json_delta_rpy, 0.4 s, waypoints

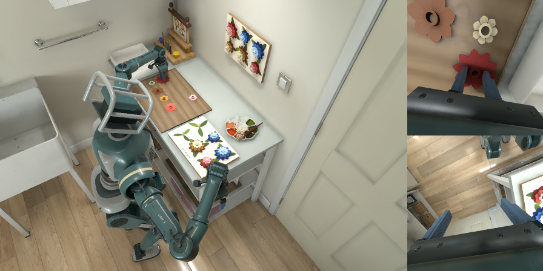R 331 -337 182, 0 1 -100, -1 100 1, 110. L 402 676 28, 0 0 -100, -15 99 0, 34. Base. Camera 35 -843 1335, 26 57 -78, 92 -39 2

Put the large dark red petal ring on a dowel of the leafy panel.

{"right": {"position": {"x": 0.6, "y": -0.1, "z": 0.8}}, "left": {"position": {"x": 0.0, "y": 0.0, "z": -4.0}, "rotation": {"roll": 0.0, "pitch": -0.1, "yaw": 0.0}}, "base": {"forward": 0.1, "left": 0.0, "turn_left": 0.0}}
